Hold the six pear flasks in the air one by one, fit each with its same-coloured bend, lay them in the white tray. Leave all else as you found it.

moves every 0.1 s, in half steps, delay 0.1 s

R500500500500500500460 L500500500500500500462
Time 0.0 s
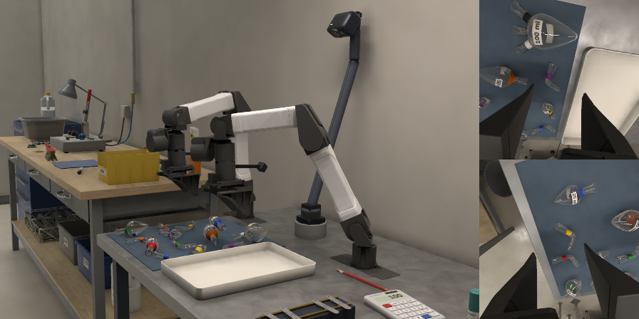C509 R459594682501600499552498415075 L500594626500600502550501413075

R497498495498490499460 L499496502505510504500
R493494486498474496462 L499488504509524511500
R479494475497450495500 L495484506514552517500
R458492462495422496500 L491482505519582524500
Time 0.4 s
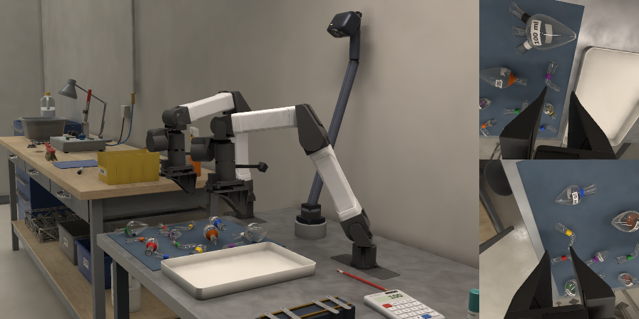C509 R458593681501600498557498418033 L500594626500600503544503410037

R442498451494396495500 L481478505521610534500
R428504445494374495500 L469476503522632542500
R423510436494360495500 L459476502520646548500
R424516426493352496500 L449478502515654554500
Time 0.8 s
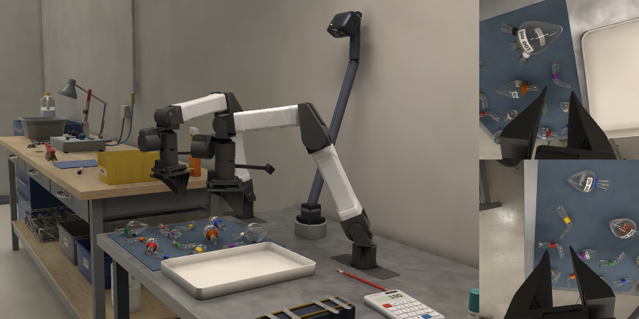C509 R450593674502600497584497446033 L498593626493599511505512401037

R427522416493348496500 L440478507511654559500
R430526410493344496500 L434476510508652562500
R432528401494344498500 L433474517505640562500
R435528394494344498500 L437470523505624559500
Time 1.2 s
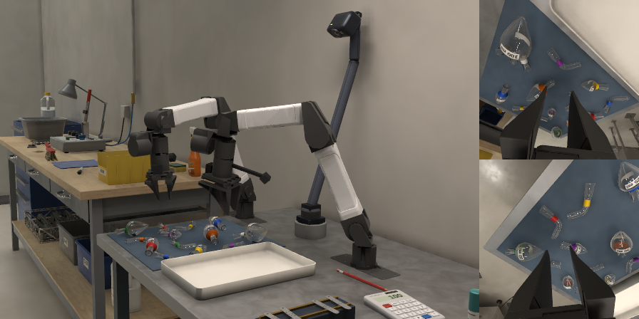C509 R438595662502600496600498510033 L491592625484596523441510420037

R440534382492348501500 L445470525503602552500
R446540371489354504500 L454470524502582544500
R463558383490370502500 L466474521503560534500
R485578406497388497500
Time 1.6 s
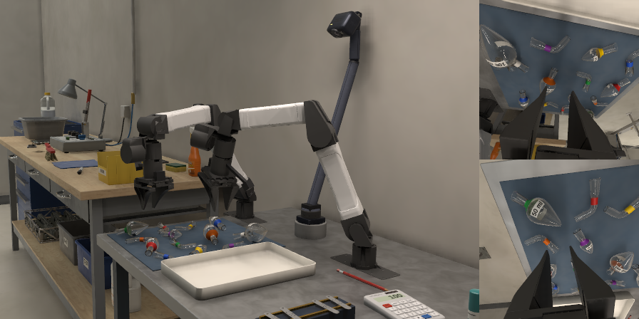C509 R429599646502600494573503568033 L484590626478592532412495453037

R498584433498416496500
R499576455498442496500
R500560472
hold
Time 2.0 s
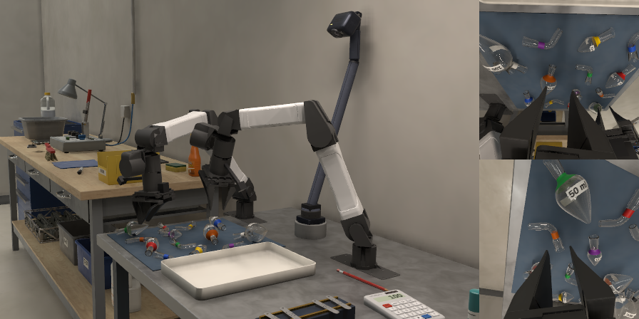C509 R428608638505600495541502591033 L483590626477591534408491463037

hold
L500482513505506509500
hold
hold
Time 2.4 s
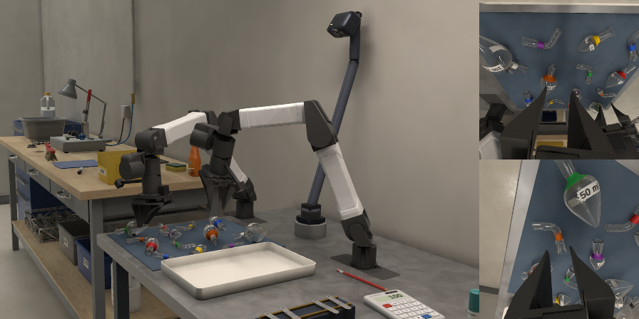C509 R427608637504600494538504593033 L482590626477591534407490463037

hold
R501544498501498493500
R497560503
R496576507501500493500
R498586509
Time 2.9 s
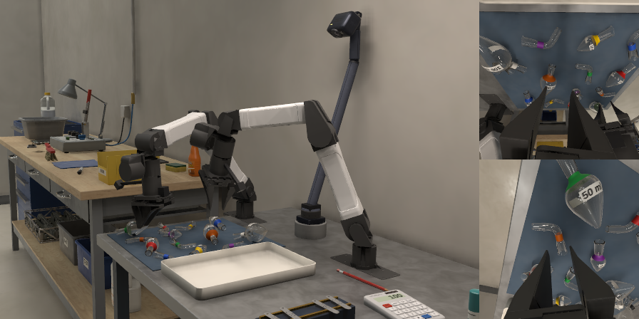C509 R427611638505600494537503593033 L482590626477591535408490463037

R498586506
R496580499
R495570493
R496560489495500496490
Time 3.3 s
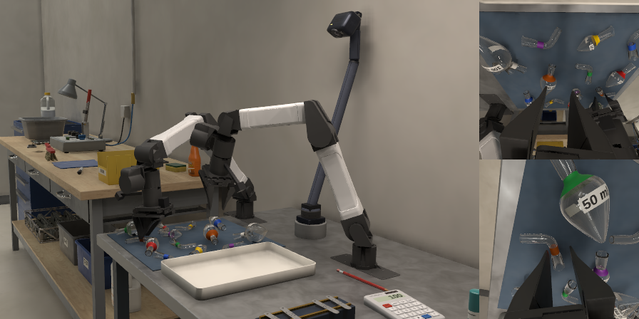C509 R427619639506600496538502593033 L482590626477591535408490463037

R496550492
R500540494
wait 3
R501540496498500496486
hold
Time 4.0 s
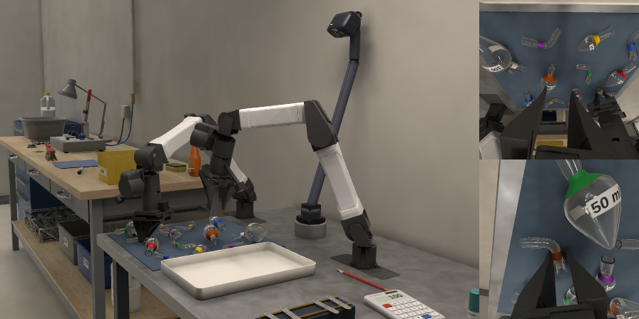C509 R427621639506600495538503592022 L482590626477591535408490463037

hold
L501482511
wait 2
R502530501 L500484513
R497482497496500499500 L489502525505508504500
R490428497493498502500 L478524542506512500500
R488394498492500504500 L474550562505516494500
R486370504491504505500 L474578578505520488500
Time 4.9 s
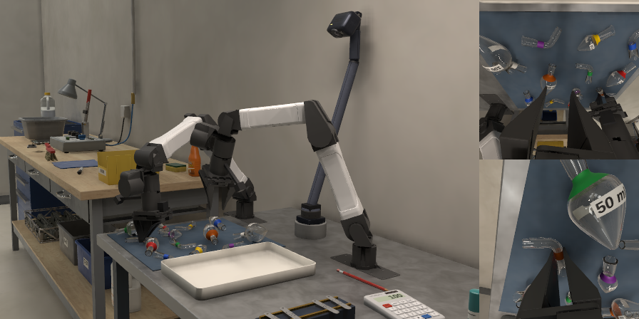C509 R426620638505600494538504592013 L482590627477591535407490464037

R492372535494512508500 L492606574504516483500
R499382572497520510500 L511614561504510480500
R489374600489532519500 L514594543504504485500
R476364616477542530500 L511576527
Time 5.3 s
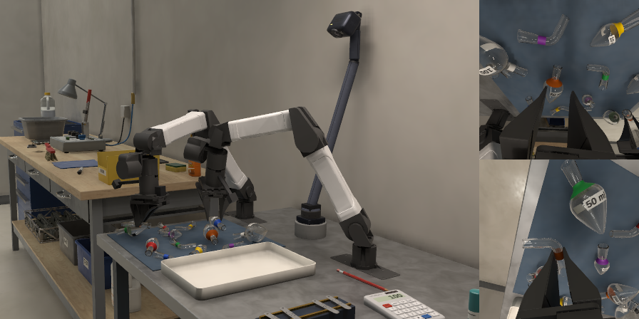C509 R423604640500599489541510591013 L481603636487592537404498471037

R473362629469548537500 L503556518502500494500
R474366627465550541500
R483384614468546541500
R491408597472540537500
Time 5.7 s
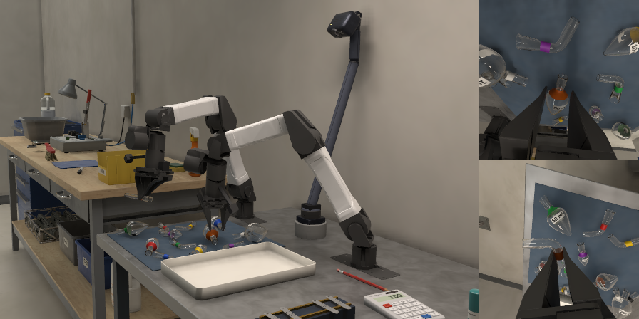C509 R422589657487597481555523580013 L482608637489592537404501470037

R496436573478532529500
R497458550484526523500
R494474529
hold
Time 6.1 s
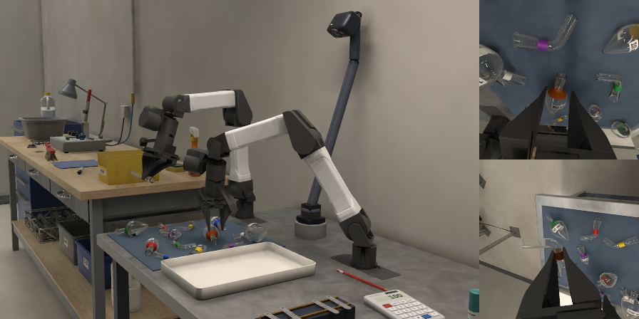C509 R423578670471592474563539567013 L481608637489592537404500470037

R489486509
hold
hold
hold
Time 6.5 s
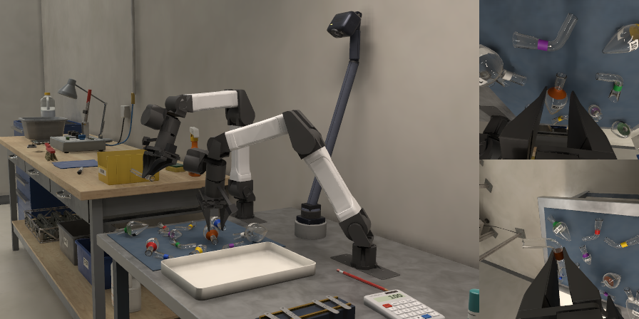C509 R422577671468591472564542565013 L481608637489592537404500471037

hold
L506538515
L505554519504500495500
L505570522
L505578522
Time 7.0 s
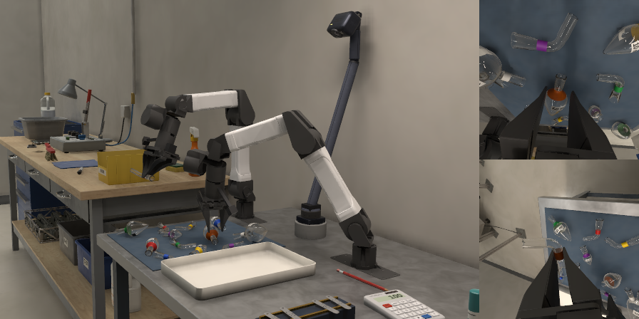C509 R422577671468591472564542565013 L482610638488592537404500470037

L500576521
L496568517504500498490
L494552516503500500500
hold
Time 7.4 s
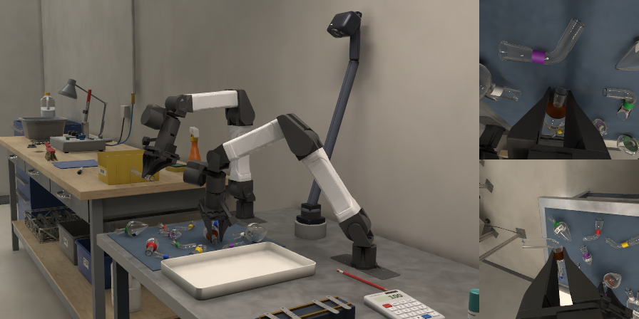C509 R422577671468591472564542565013 L482618639489592537404501470027

hold
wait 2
L503526513503500497487
hold
hold
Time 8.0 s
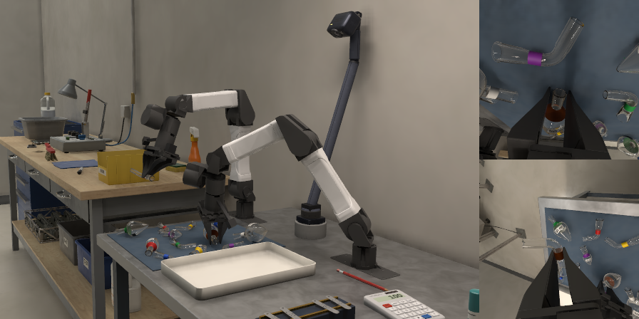C509 R422577671468591472564542565013 L481619639489592537405500470025

hold
L507526511501500496492
hold
L507526511501500496492
hold
L505518509503500497500
L498472506505502504500
R498488506495504506500 L490422499508502509500
R513490485485492506500 L491390495508498509500
R535490459471478504500 L491366489514490509500
R569488424446458505500 L481360479528474508500
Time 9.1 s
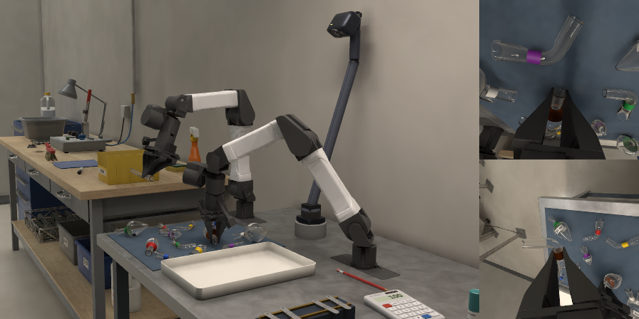C509 R422577671468590472564542564013 L480617638488592537405500470018

R600482390424438507500 L472374458544454503500
R618468362406422510500 L461386428565430497500
R626460334396412515500 L451388409583414491500
R613464313399412512500 L444376398600408493500
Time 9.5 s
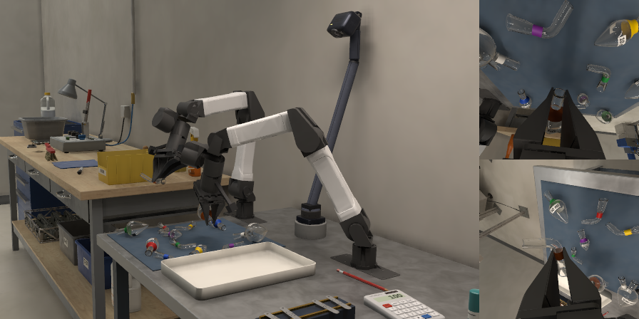C509 R434579663476582448553556564013 L476601633479586547410502456018

R598476303407416508500 L444360398612410494500
R585482302418422507500 L450352398621418499500
R580488308427430506500 L465350395625430503500
R589500319436436504500 L492362394621446505500
